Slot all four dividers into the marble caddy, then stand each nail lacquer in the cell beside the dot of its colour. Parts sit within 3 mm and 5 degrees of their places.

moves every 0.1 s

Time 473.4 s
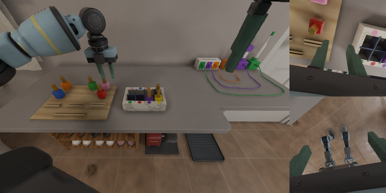C542 R550523286500600499593500464110e604495239 L458570360502600500600498498034e400531312

L447500514e475501486
L447501514e477499486
L447500514
L447500515
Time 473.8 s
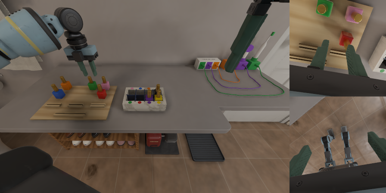C542 R550523287500600499593500464110e604495239 L435570366501600500600499498034e390532306

L447501515
L448500514500500501500
L447501514
L447501514
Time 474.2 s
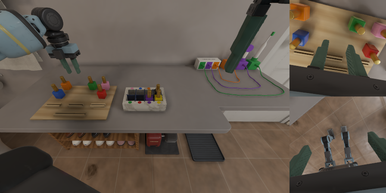C542 R550523287500600499593500464110e604496239 L412570372501600500600499498034e385534303

L449502514e497499497
L451504514e500498499
L459505512e503498502
L470506508
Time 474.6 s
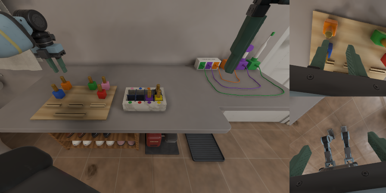C542 R550523286500600499593500464110e604495239 L393572378501600500600499498034e385534303

L482505506501500501500
L491505503
L496505501
hold
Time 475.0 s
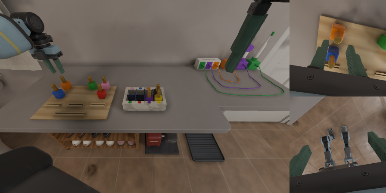C542 R550523286500600499593500464110e604495239 L389574379500600500600500498034e385534303

hold
hold
L500504501
L500510501
L500516501499500500500
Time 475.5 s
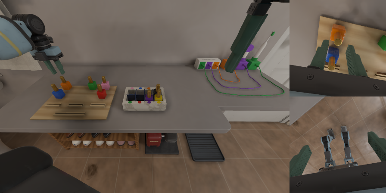C542 R550523286500600499593500464110e604495239 L389576379500600500600500498034e385535303

L500519501
L500519500
L500516500
L500510500
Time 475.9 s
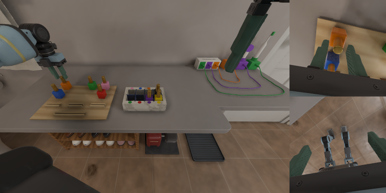C542 R550523286500600499593500464110e604495239 L389584379500600499600500498034e384538303

L500506500
hold
hold
L500500500500500500466
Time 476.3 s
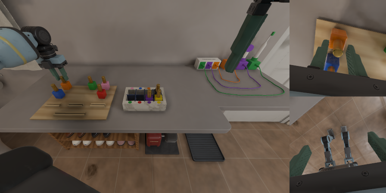C542 R550523286500600499593500464110e604495239 L389585379500600500600500498034e384539303

hold
hold
hold
L500498500
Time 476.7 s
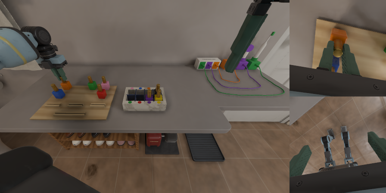C542 R550523286500600499593500464110e604495239 L389585379500600500600500498017e384539303

L500491500
L502480500
L509468499
L517460497e506483503
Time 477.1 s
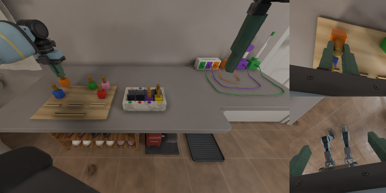C542 R550523286500600499593500464110e604495239 L390577379500600500600500498017e385536303

L529461494e505483501
L540466492e506486502
L547477491
L551484491
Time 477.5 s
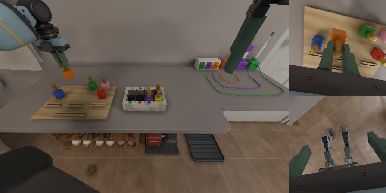C542 R550523287500600499593500464110e604496239 L406563376500600500600500498017e388530304

L553491491
L554496490
L555498490e513496507
L554499490e516494509
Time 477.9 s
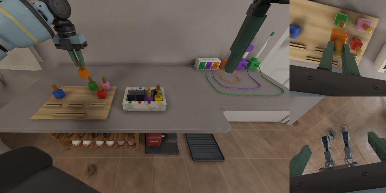C542 R550523287500600499593500464110e604496239 L429561372500600500600500498017e393529307

L554499490e519495510
L554500490
L554500490
L554499490
